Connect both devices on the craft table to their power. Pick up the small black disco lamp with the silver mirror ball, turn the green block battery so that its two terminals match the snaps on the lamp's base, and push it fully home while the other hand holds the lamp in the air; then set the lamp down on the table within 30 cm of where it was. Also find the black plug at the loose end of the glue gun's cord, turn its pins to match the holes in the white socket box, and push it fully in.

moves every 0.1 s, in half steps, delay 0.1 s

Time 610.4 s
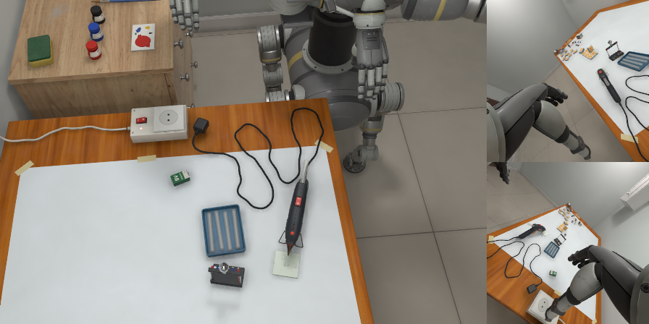C558 R467685463500600500508500400081t513490603i518589604m503590605r489590602l476588586e455686549 L557705429500600500492500600081t513510603i518411604m503410605r489410602l476412586e634666438

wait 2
Li501500500r500509501l500502501
Lm501500500r500536496l502520506
L500500500i502500500m502500500r502553473l505545497
Lr502542457l506551473
Lr502518464l503530461
Ll501509472
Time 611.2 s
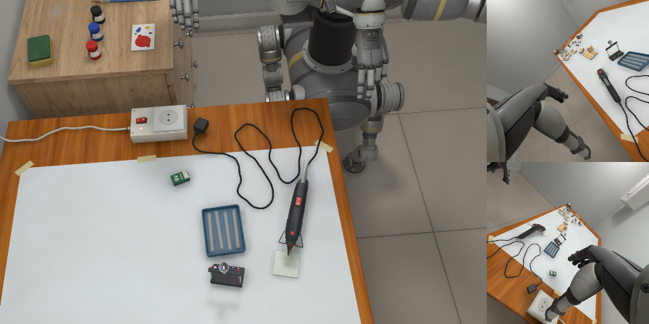C558 R467685463500600500508500400081t513490603i518589604m503590605r489590602l476588586e455686549 L557705429500600500492500600081t513510603i520411604m505410605r491466568l482466572e634666438

Ll500500489
Lr500500496l501500496
Lr500499496l501499497
Ri501500500r500491501l500498501 Lr500500498l501500498
Rm501500500r500464495l502480506 Lr500500499l500500499
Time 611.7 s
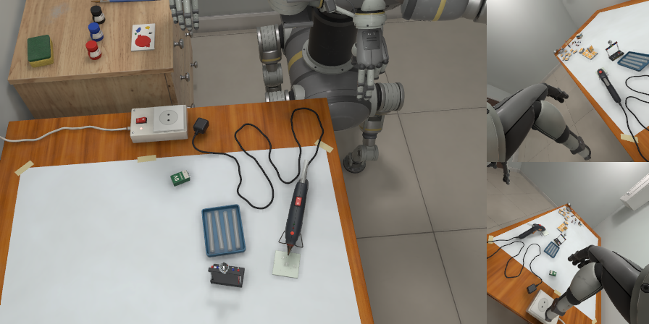C558 R467685463500600500508500400081t513490603i518589604m503590605r489589602l476588586e455686549 L557705429500600500492500600081t513511603i520411604m505410605r491466556l482467551e634666438

Ri502500500m502500500r502447472l505455497
Rr502459456l506450473
Rr502482464l503470461
Rl502491470
Rl500500487
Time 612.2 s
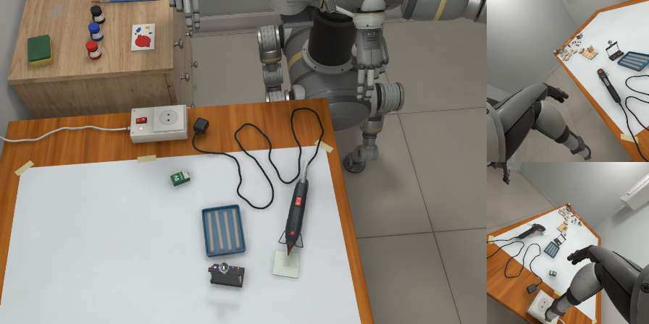C558 R467685463500600500508500400081t513490603i520589604m505590605r491533560l482532558e455686549 L557705429500600500492500600081t513511603i520411604m505410605r492467556l482467550e634666438

Rr500501496
R503500485498496501500r500501497
R506498462498488504500r500500498
R509498439494482506500r500500499
R512500421492476507500
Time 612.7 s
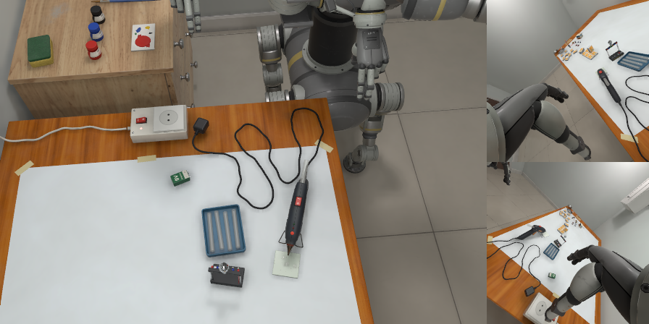C558 R468685457498600498514499401081t513489603i520589604m505590605r492534556l482532551e452684543 L557705429500600500492500600081t513511603i520411604m505410605r492467556l482467550e634666438

R513502404492470510500
R516506389490466511500
R518516380488464512500
R519524382488462512500
R519534387488462512500
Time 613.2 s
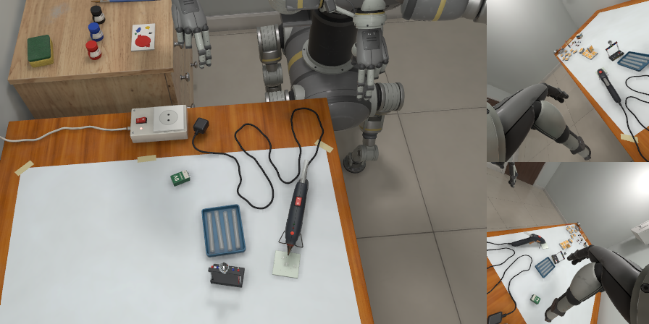C558 R472687428491599488544493410081t513489603i520589604m505590605r492534555l482532551e441687512 L557705429500600500492500600081t513511603i520411604m505410605r492467556l482467550e634666438

R519546389488464512500
R517558395488466512500
R518568399488468512500
R517574407490468511500
R518580411490470511500e521558432
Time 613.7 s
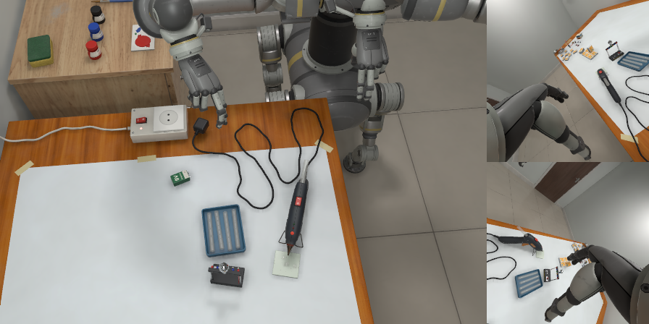C558 R477704396487595473574491433081t513489603i520589604m505590605r492534555l482532551e442708481 L557705429500600500492500600081t513511603i520411604m505410605r492467556l482467550e634666438

R516586416490472511500
R514590420492472510500
R513596423492472507500
R513600427491474508500
R511600431492476510500
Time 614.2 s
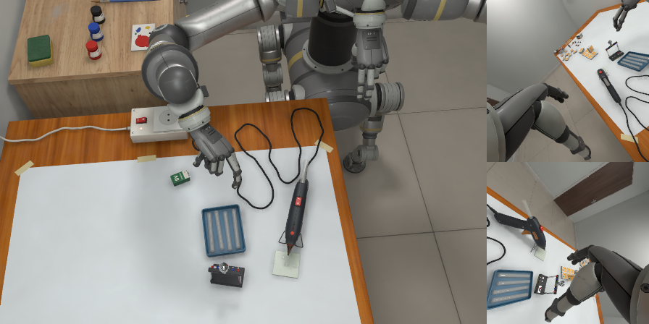C558 R481727376488592463588493453081t513489603i520589604m505590605r492534555l482532551e450723467 L557705428500600500492500600081t513511603i520411604m505410605r492467556l482467550e634666438

R512600433492476510500
R512602433492476507500
R511602436492476507500
R508592442493478508500
R507578452493482508500
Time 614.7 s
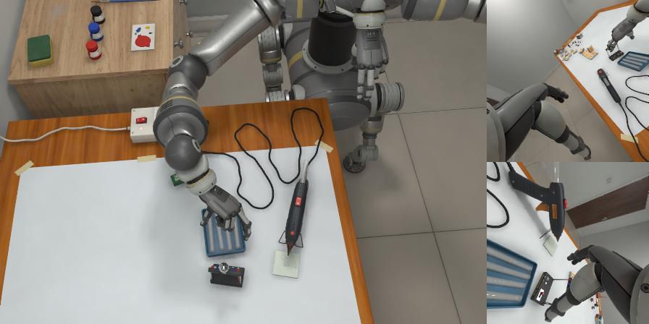C558 R484755357491589455597497475081t513489603i520589604m505590605r492534555l482532551e462735454 L557705428500600500492500600081t513511603i520411604m505410605r492467556l482467550e634666438

R505560465494488506500
R504542475497492502500
R503524485498494501500
hold
hold
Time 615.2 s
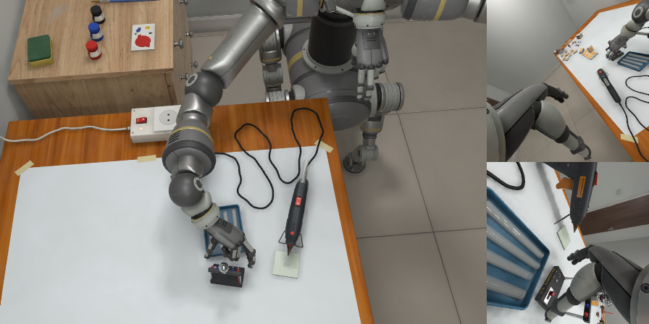C558 R485767349493587451599500484081t513489603i520589604m505590605r492534555l482532551e469737448 L557705428500600500492500600081t513511603i520411604m505410605r492467556l482467550e634666438

hold
R500504500
R498518497
R496530493
R496532489501498502500
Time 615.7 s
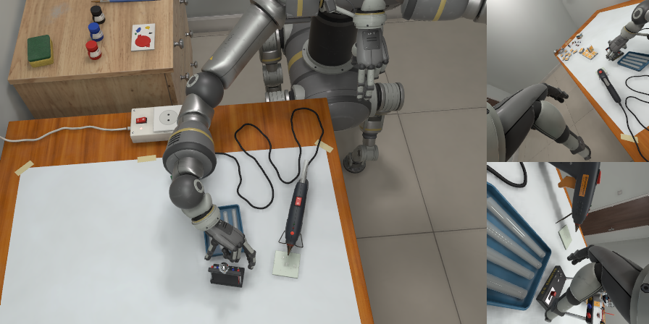C558 R485769349492587451599500484081t513489603i520589604m505590605r492534555l482532551e470738448 L557705429500600500492500600081t513511603i520411604m505410605r492467556l482467550e634666438

R496528486
R498520489
R498514492
R500506496
hold
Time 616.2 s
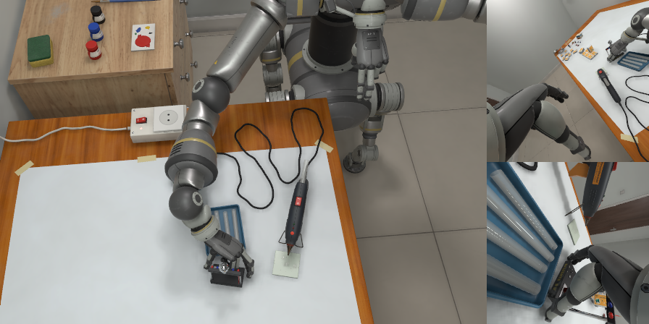C558 R484775346492587451599500485081t513489603i520589604m505590605r492534555l482532551e474738445 L557705429500600500492500600081t513511603i520411604m505410605r492467556l482467550e634666438

hold
hold
Rt500503501i500494501m500497500
Rt500505501i500492501m500495500
Ri501492501m500495500
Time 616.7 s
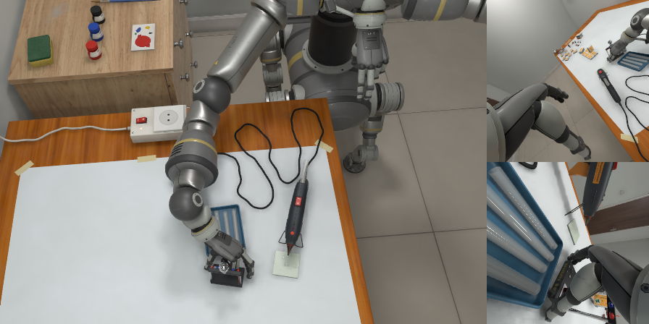C558 R484775346493587451599500485081t513491604i519588604m505588605r492534555l482532551e474738445 L557705429500600500492500600081t513511603i520411604m505410605r492467556l482467550e634666438

R497504499t500505501i501492501m500495500
Rt500506500i501492501m500495500
Ri501492501m500495500
Rt500499500i501492501m500499500
Ri501492501
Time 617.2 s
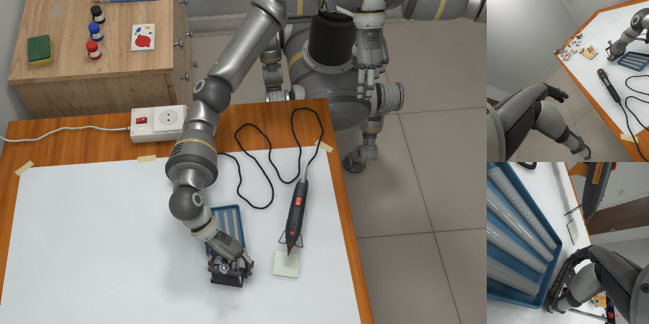C558 R484775346493587451599500485073t513497604i519582605m505582605r492534555l482532551e474738445 L557705429500600500492500600081t513511603i520411604m505410605r492467556l482467550e634666438

hold
Ri501492501
hold
hold
Rt500511502m500495500r500500499l501501499
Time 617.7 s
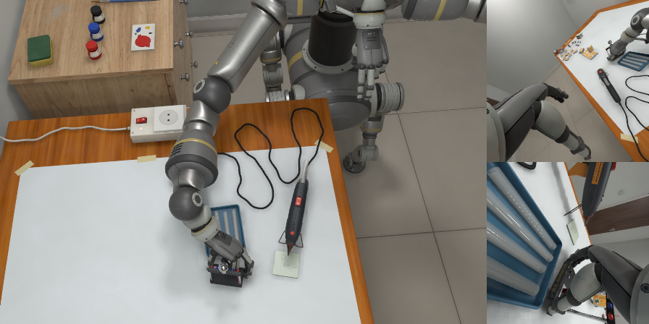C558 R484775346493587451599500485074t513495605i519581605m505582605r492534555l482532551e474738445 L557705429500600500492500600081t513511603i520411604m505410605r492467556l482467550e634666438

Rt500524501i500487501m500489499r500500497l501500498
Rt501533500i500481501m500484499l501500498
Ri500480501l501500498
Rt501530499m500483499r500500498l501500498
Ri500479500r500500498l500500498
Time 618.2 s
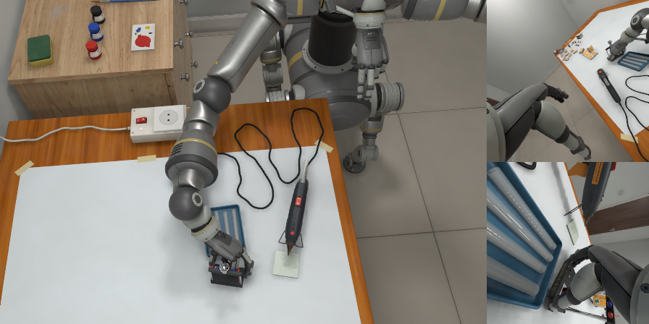C558 R484775346493587451599500485069t513499605i519581605m505581605r492534552l483533548e474738445 L557705429500600500492500600081t513511603i520411604m505410605r492467556l482467550e634666438

Rr500500498l500500498
hold
Ri500480500r500500498l500500498
R497494499 L495502496502498503500t500497501i500506501m500503500
R497474499 L485506490507496512500t500493501i500508501m500507500
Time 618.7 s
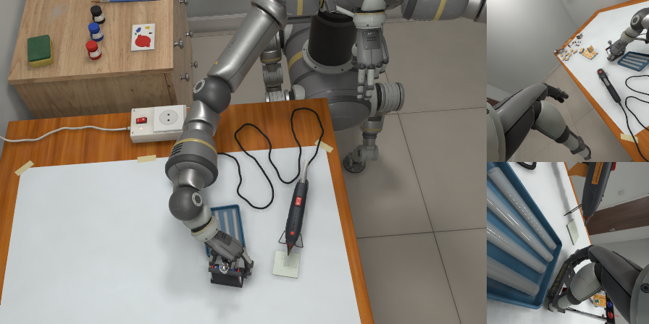C558 R484775346493587451599500485068t513499605i519580605m505580605r492533550l482533545e473738445 L557705429500600500492500600081t513511603i520411604m505411605r492467556l482467550e634667438

R501446502499502498500r500501498l500501499e481480504 L475512485512494521500t500491501m500510500
R507424508500506493500e476476510 L467514480516492528500i500505500m500505500
R515414521506512483500 L459514473520488535500t500495500i500504500m500505500
R527412538511518468500 L450514466524486541500t500495501
R532412546514524460500 L447510464526486545500t500483501i500508501m500509500r500500498l500500498
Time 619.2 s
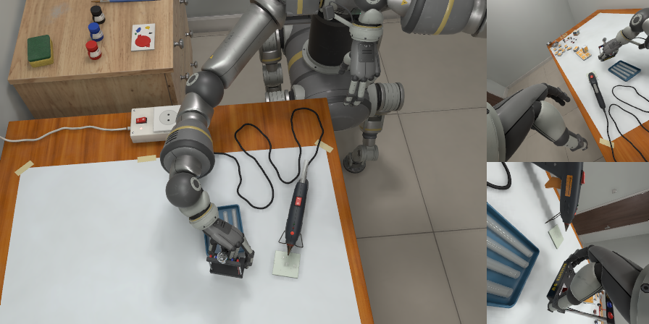C558 R487755351500589455596488476068t513499605i519580605m506580605r492534548l482534544e467734449 L545708422470594516485479597065t513499605i520422605m505422605r492467556l482467550e633677433

R531408549514526457500r500501499l500501499 L445502461526486545500t500499500i500501500m500501500r500500499l500500499
R528406548514526457500 L445494458525484546500t500504499i500498500l500500501
R523406544514526457500e466488536 L445490458525484546500r500500501l500500501
R521404541514526457500e469482534 L448484454526486545500e489544490
R519404540514526457500 L450478450526486545500
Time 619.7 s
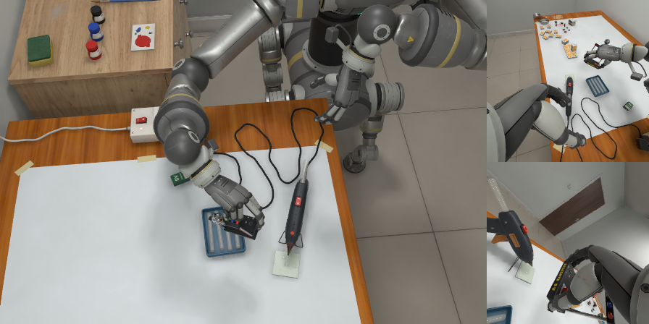C558 R495732363523590463579460453068t513499605i519580605m506580605r492535547l482535543e457732459 L531706413435570529487453587063t513498605i520423606m505423605r492467555l482467550e631691429

R516402539514526457500 L454472448526484548500
R511404538516526456500 L454470446527484547500
R507402535516528456500 L459466438526486545500
R504402535514528457500 L463460436526486545500
R500402535514526457500e474466531 L468456433526484545500
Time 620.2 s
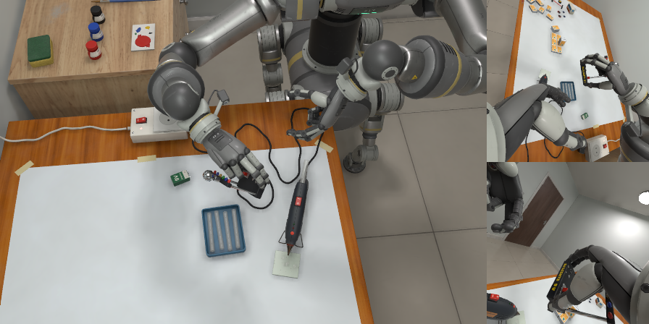C558 R499704373549580465543443430068t513499605i519580605m506580605r492535547l482535543e450725467 L517696397409528530502430571063t513499605i520422606m505423605r492467556l482467550e623703428

R496404533513526455500e475462533 L473456430526484545500e467520499
R494412529512524458500 L478458434522486542500e475500501
R492426526510520466500 L485460442518488536500e482486501
R493444520508516474500 L491468452516490528500e487482501
R494462513508510482500 L493480465511492519500e491486501
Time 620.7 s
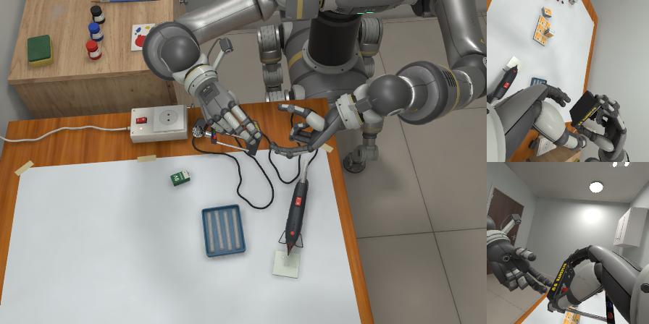C558 R498679382568562460503443418068t513499605i519580605m506580605r492535547l482535543e445716474 L511682378403484519524420555063t513499604i520422606m505423605r492467556l482467550e616703428

R497478506505506488500 L497488479507494512500e496488500
R498490504 L499494494503498505500
hold
R500502500
hold
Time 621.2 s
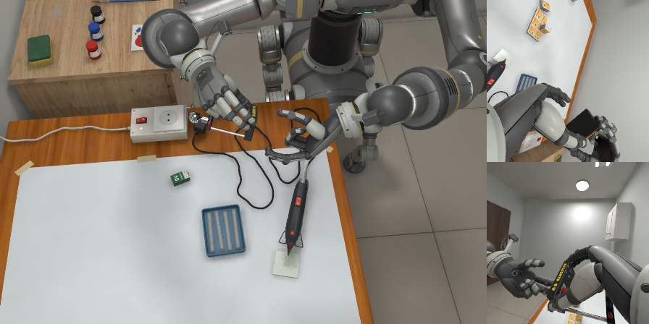C558 R498676383570559459498445417068t513499605i519580605m506580605r492535547l482535543e445715475 L510680376404478516527420553063t513499604i520422606m505423605r492467556l482467550e616701428

L494498501t500497500i500502500m500503500
L483494503t500496500i500501500m500502500e491478501
L472490507501500497500t501482499i500507500m500509499r500499498l501500499e485466502
L466486509t500499500i500501500m500501500r500499500l501500500e477464504
L466490506i500501500e474470506
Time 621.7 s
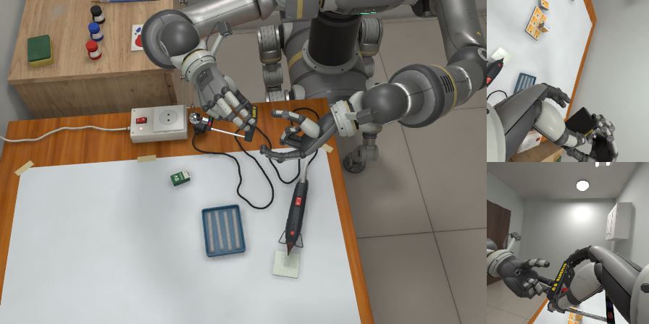C558 R498676383570559459498445417068t513499605i519580605m506580605r492535547l482535543e445715475 L505678377404479516526419552047t513488604i520427606m505429605r492466555l482467550e612695428

L473492504r500500501e478478506
Rt502530499r499501500 L480494505e484484505
L487498501e490488503
L491498501
hold
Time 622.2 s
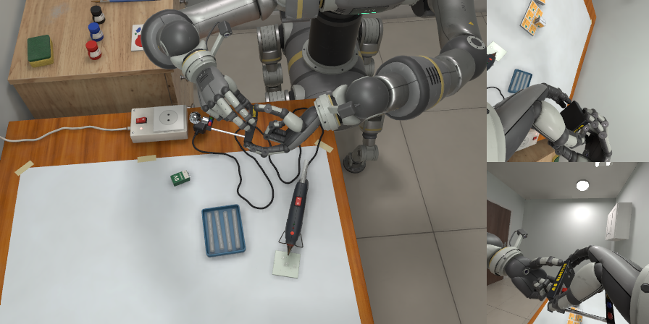C558 R498676383570559459498445417068t514498605i519579605m506579605r491536547l482535543e445715475 L500677377404479516526419553057t513495605i520426606m505426605r492466556l483467550e608691430

hold
hold
hold
Lt500496500i500501500m500504500
Lt500495500i500503500m500505500
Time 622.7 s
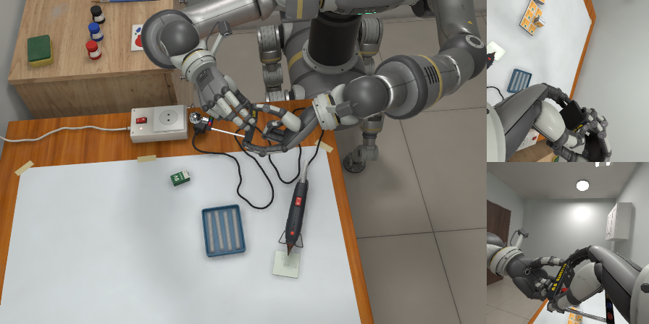C558 R498676383570559459498445417068t514498605i519579605m506579605r491536547l482535543e445715475 L500677378404479516526419553055t513494605i520426606m505427605r492466556l483467550e608691430

Lt500495500m500505500
Lt500495500i500503500m500505500
Lt500496500i500504500m500505500
Lt500496500m500505500
Lt500496500i500504500m501500500
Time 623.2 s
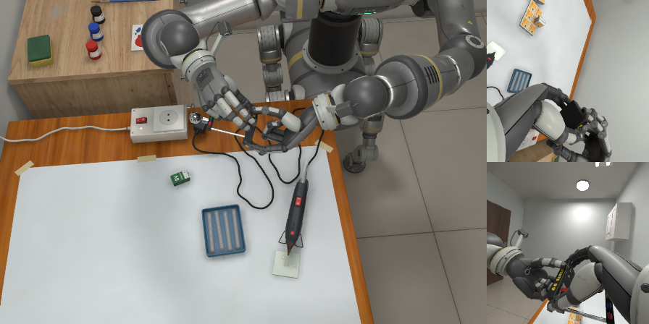C558 R498676383570559459498445417068t514498605i519579605m506579605r491536547l482535543e445715475 L500677378404479516526419553043t513488605i520431606m505433605r492466556l483467550e608691430

Lt500501500i500505500m500499500
Li500505500
Lt500494499i500503499m500504499
Lt501482497i499508499m500510498r500500498l500500498
Lt502471493i499513497m499514496
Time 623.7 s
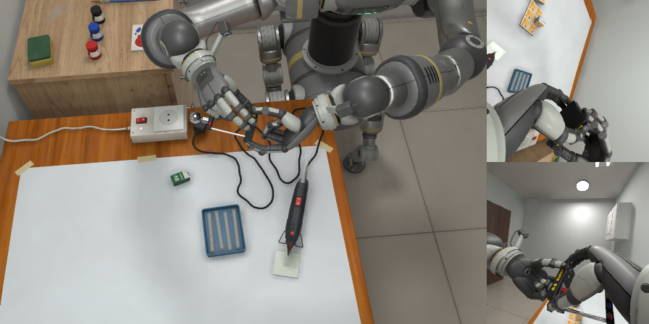C558 R498676383570559459498444417068t514498605i519579605m506579605r491536547l482535543e445715475 L500677378404479516526419553041t513487604i520434605m506434605r492466555l483467550e608691430

Lt502470492i499515497m499514496r500500497
Rt500530499 Lt502470491i499517496m499516495l501500498
Lr500500498
Lr500500498l501500498
Lt503470491r500500498l500500498
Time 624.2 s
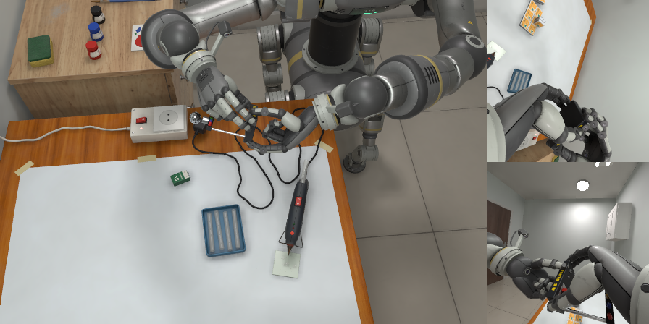C558 R498676383570559459498445417068t514498605i519579605m506579605r491536547l482535543e445715475 L500677378404479516526419553038t513486605i520435605m505435605r492466552l483467547e608691430

Rt500515501i499491501m500492500
Rt501500500i500500501m500500501 Lr500500498l500500498
Rt500499500i500501500m500501500
hold
Rt500500501i500501500m500501500 Lr500499499l500499499
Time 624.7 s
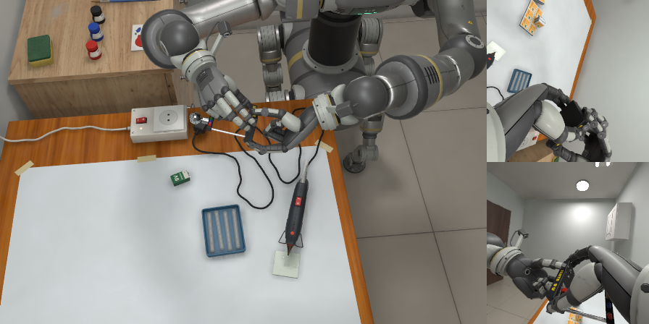C558 R498676383570559459498444417073t514496605i519581605m506581606r491536547l482535543e445715475 L500677378404479516526419553038t513486605i520435605m505435605r492466549l482467544e608691430

Ri500501500m500501500
Rt500497499i500505500m500505500
Rt499495499i500508499m500508500r500500501l501498502 Lm500515496r499499499l500499499
Rt499495498r500498505l501499505
Rt499497499r500499504l500499503
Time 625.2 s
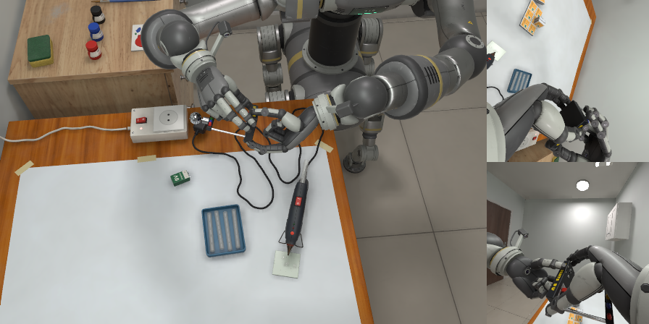C558 R498676383570559459498445417081t513490603i520589604m506589606r491535549l482533545e445715475 L500677378404479516526419553038t513486605i520435605m505435605r491465548l482466543e608691430

Rr501498503l500500502
Rr501498503l500500501
Ri500499500m499500499r500499503
Rl500500501
R497496502r500501502l501500503 L502502499
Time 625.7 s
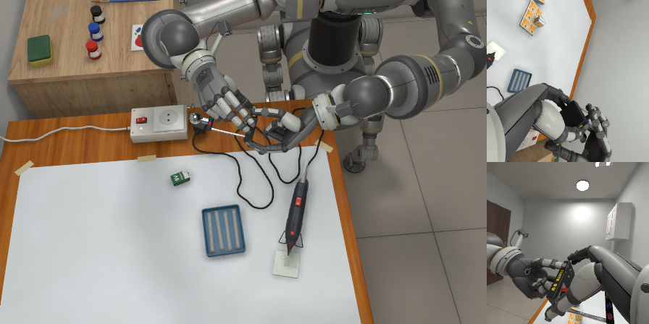C558 R498676383570559459498445417081t513490603i519589604m505589605r492533554l482533547e445715475 L500677378404479516526419553038t513486605i520435605m505435605r491465548l482465543e608691430

R490492506l501499502 L505504497
R481484511l500500501 L509506495e509494499
R474478515l500500501 L510508494e512492500
R472476516 L512510493e512496500
R474478515 L512512493e511500498
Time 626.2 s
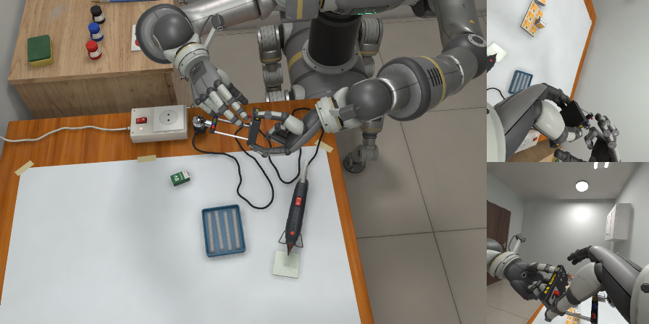C558 R493672386570559459498444417081t513490603i520589604m505589605r492534555l482533550e444713478 L502679376404479516526419553038t513486605i520435605m505435605r491465548l482465543e610690429

R481484511 L510508494
hold
R498500501
hold
hold
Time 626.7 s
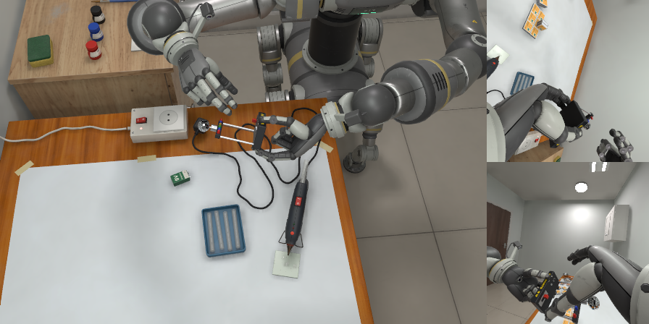C558 R490669388570559459498445417081t513490603i520589604m505589605r492534555l482533550e443712479 L503680375404479516526419553038t513486605i520435605m505435605r491465548l482465543e611691429

R484486509t500503501i500492501m500496500 L517500502
R467472519t500507501i500489501m500492500 L537500504e543492498
R453458530t500510501i500488501m500490500 L553500504
R442460536501500502500t500510500i500489500m500489500 L559498505
R441506530508496507500t500510500i500495500m500489500e497504511 L549500504
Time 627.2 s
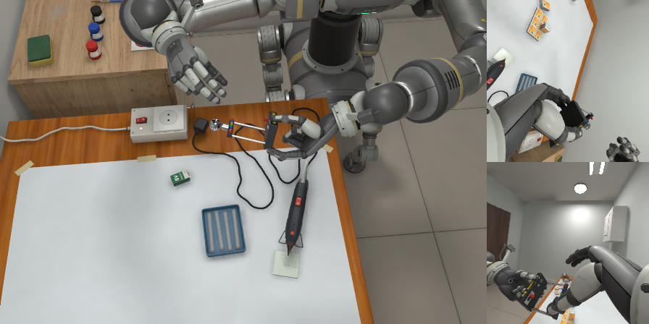C558 R482663392570559459498444417067t513498605i519576605m505580605r492534555l482533550e442708482 L512680376403479516526419553038t513486605i520435605m505435605r491465548l482465543e623690429

R447564520515490514500t500510500i500495500m500495500e502534503 L536500502
R455604510519488517500t500505500i500496500m500495500 L516502500
R463616508519488517500t500501500i500499500m500499500
R467620508519488517500t500508500i500496500m500495500r500500499l500500499
R467620508519488517500t500501500i501499500m500499500r499500500
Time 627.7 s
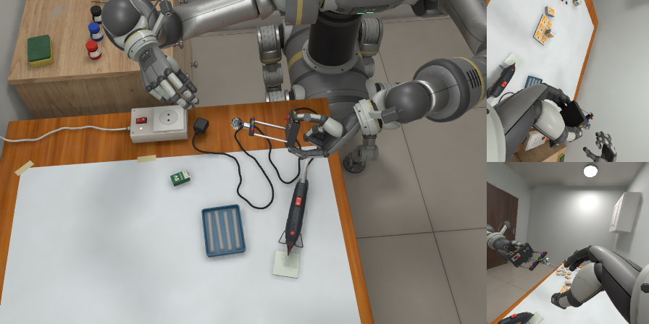C558 R469685397564572475512458410050t513508605i519570605m505571605r492534555l482533550e444722482 L518680377403479516526419553038t513486605i520435605m505435605r491465548l482465543e627690429

R467620508519488517500t500503500i500498500m500498500
R467618510519488517500t500498500i500501500r500500501
R467618510518490515500t500499500l500500501
R467620510515490514500
R467620510515490514500
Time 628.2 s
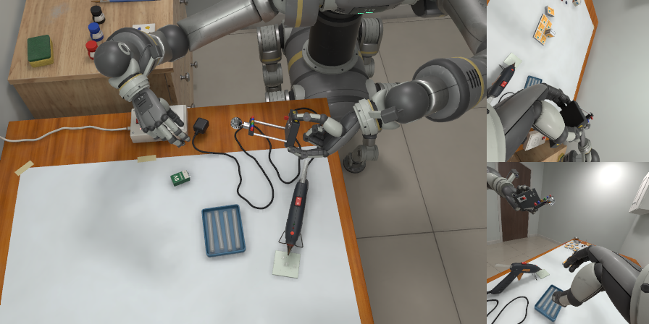C558 R460718400555584494526476407046t513510605i520568605m505569605r492534556l482533550e447734485 L518680377404479516526419553038t513486605i520435605m505435605r491465548l482465543e627690429

R467620510515490514500
R466618513515490514500
R466616513515490514500
R469602511514492513500
R475582508511494510500
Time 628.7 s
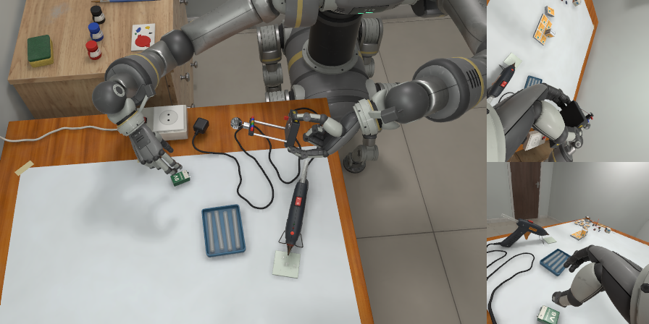C558 R449753405543590513538495408046t513510605i520568605m505569605r492534556l482533550e449740488 L518680377403479516526419553038t513486605i520435605m505435605r491465548l482465543e627690429

R481558507507496508500
R487540505505498504500
R494520501
Lt504470491i498516497r500499499l500499500
hold
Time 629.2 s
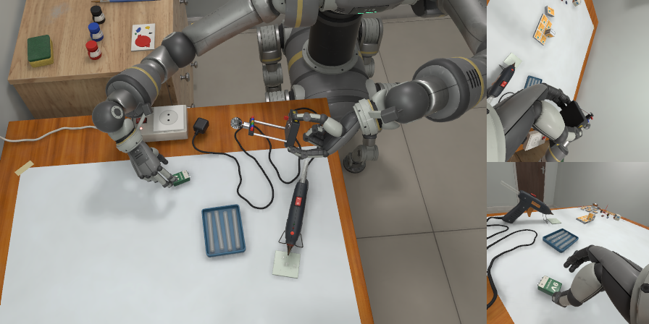C558 R446763406539590517540500408046t513510605i520568605m505569605r492534556l482533550e449741487 L518680377404479516526419553038t513486605i520435605m505435605r491465547l482465543e627690429

hold
hold
R504512502500498500500t500502500i500498500m500499500
R506526503t500501500i500499500m501500500
R509538504501498502500t500509499i500496500m500496500r500500499l500500499
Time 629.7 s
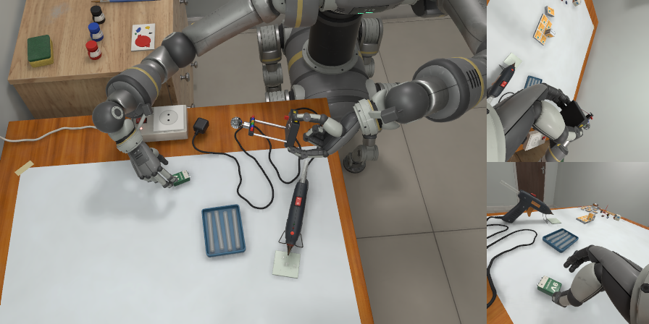C558 R446765406539590517541500409045t513511605i520568605m505568605r492534556l482533550e450742488 L518680377404479516526419553038t514486605i520435605m505435605r491464547l482465543e627690429

R510540506t500501500i500499500m500499500
R509536504500498500500t500501500i500499500m500499500
R506528503i500499500m500499500
R504518502m500498500
R503512501
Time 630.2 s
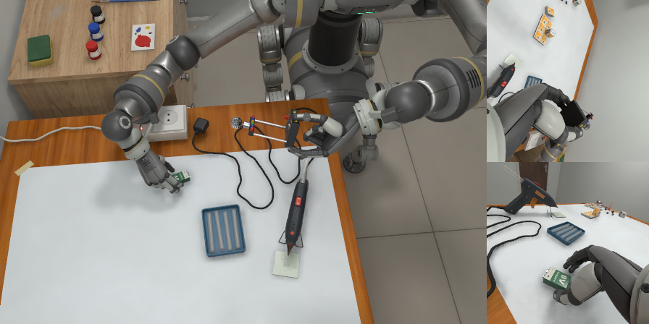C558 R449774407538591518542500409039t513514605i520565605m505566605r492534555l482533550e452746489 L518680377404479516526419553038t514486605i520435605m505435605r491464547l482465543e627690429

hold
Lt502470490
hold
hold
Rt500503500i500497500m500497501
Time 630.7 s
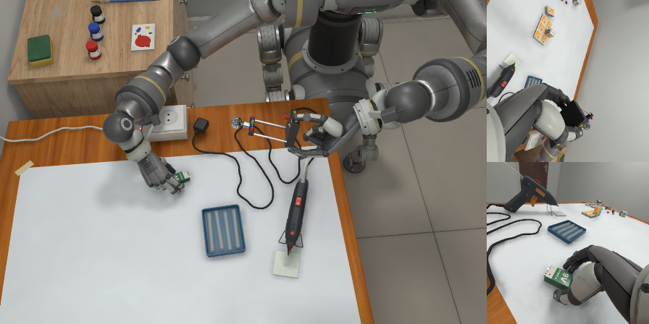C558 R449774407538591518542500409038t513514605i520565605m505564605r492534555l482533550e452746489 L518680377404479516526419553038t514486604i520435605m505435605r491464547l482465543e627690429

Rt500505500i500495500m500496501
Ri500495500m500495500
Rt500504500i500495500m500494500 L500500500
Rt500504500i500495500m500494500
Rt500504500i500495500m500495500
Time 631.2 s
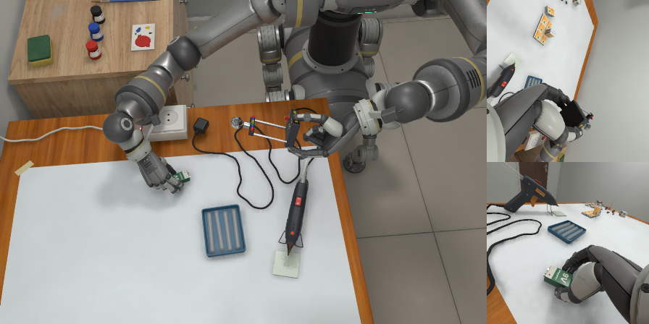C558 R449774407538591518542500409027t513519605i520558605m506559605r492534555l482533550e452746489 L518680377404479516526419553038t514486604i520435605m505435605r491464547l482465543e627691429

Rt500505500i500497500m500495500
Rt500501500i500499500m500499500 Lt501470491
Rt500509498i500495499m499496499
Rt501517495i499491497m499493497r500500498l501500498
Rt502522493i499489497m499490496
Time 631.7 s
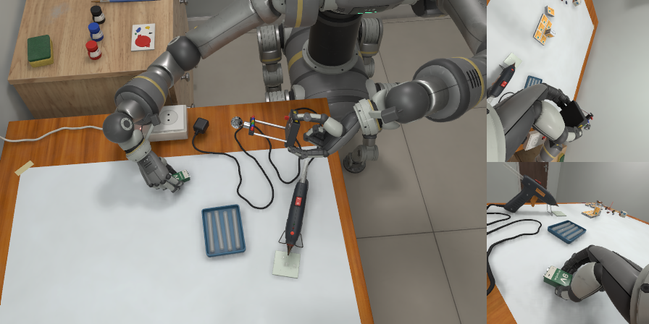C558 R449774407538591518542500409022t513521605i520556606m505556605r492534555l482533549e452746489 L518680377404479516526419553038t512485604i520435605m505435605r491464547l482465543e627691429

Rr500500497
Rt502521493i498488496m499489496l501500498
Rr500500498
Rr500500498l500500498
hold
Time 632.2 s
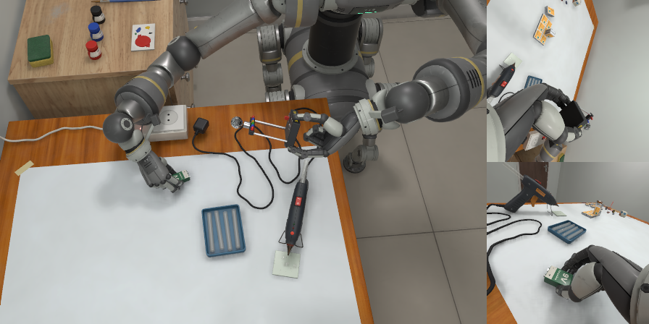C558 R449774407538591518542500409021t512522604i520555605m505556605r492534551l483533546e452746489 L518680377404479516526419553038t512485604i520435605m505435605r491464547l482465543e627690429

Rr500500498l500500498
R500492500499500503500
R501472502
R503462501497502511500t502519494i499490497m500491497r500501498l500501499
R505470501492504526500t502515496i499492498m500493498
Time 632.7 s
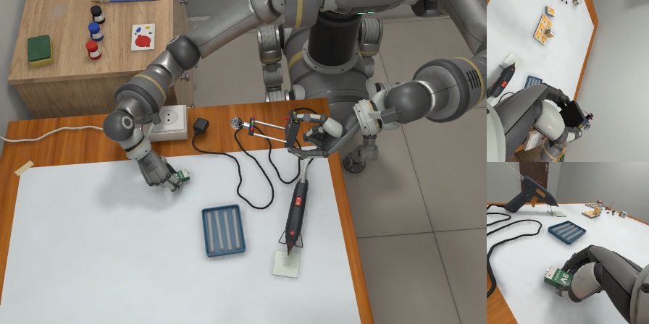C558 R449770407535592517541501409021t512522605i520555605m505556605r492534549l482533544e451745491 L518680377404479516526419553038t512485604i520435605m505435605r491464547l482465543e627690429

R506486503487506538500
R509492504487506545500r499501499l500501499
R512494505485506550500
R512494505484506551500
R511498503485506550500
